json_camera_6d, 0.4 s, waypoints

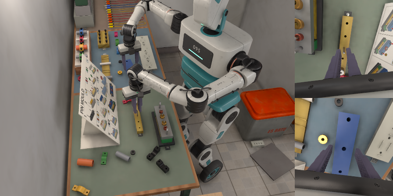R -103 -197 1637, 0 68 73, 93 -26 24, 66. L -52 60 1363, 0 69 73, -91 30 -28, 16. Base. Camera 1110, 0 -69 -73
{"right": {"position": [-0.103, -0.197, 1.637], "rotation": [-0.359, -0.680, 0.640, 0.933, -0.264, 0.243], "gripper": 0.066}, "left": {"position": [-0.052, 0.060, 1.363], "rotation": [0.414, 0.663, -0.624, -0.910, 0.301, -0.284], "gripper": 0.016}, "base": [0.000, 0.000, 0.000]}

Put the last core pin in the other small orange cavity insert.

{"right": {"position": [-0.103, -0.197, 1.637], "rotation": [-0.359, -0.680, 0.640, 0.933, -0.264, 0.243], "gripper": 0.066}, "left": {"position": [-0.052, 0.062, 1.365], "rotation": [0.413, 0.663, -0.624, -0.911, 0.301, -0.284], "gripper": 0.000}, "base": [0.000, 0.000, 0.000]}
